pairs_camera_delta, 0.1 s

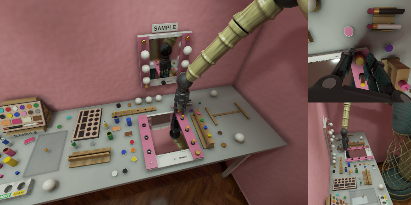R 164 45 915, 1 70 72, 97 16 -17, 35. Camera 1541, 0 -70 -72

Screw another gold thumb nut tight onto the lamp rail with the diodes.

position x=+0 y=+1 z=+0 rotation rx=-0.1 ry=-19.2 rz=-19.7
